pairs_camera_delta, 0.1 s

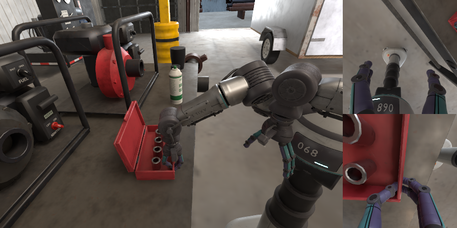R 7 165 557, 6 84 54, 99 -12 8, 0, tips 0 -6 95, 8 6 97, -8 4 96. L 208 94 390, 0 84 54, -56 -45 70, 83, tips 0 49 96, 8 -49 97, -8 -49 97. Camera 473, -5 -84 -54

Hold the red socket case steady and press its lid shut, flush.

R: position x=+0 y=-6 z=-5 rotation rx=+0.0 ry=-0.2 rz=+0.0 thumb thumb_x=+0 thumb_y=-1 thumb_z=+0 index index_x=+0 index_y=+0 index_z=+0 middle middle_x=+0 middle_y=+0 middle_z=+0 | L: position x=-16 y=+9 z=+11 rotation rx=+0.6 ry=+2.2 rz=+8.9 grip=-12 thumb thumb_x=+0 thumb_y=-9 thumb_z=+0 index index_x=+0 index_y=+9 index_z=+0 middle middle_x=+0 middle_y=+9 middle_z=+0
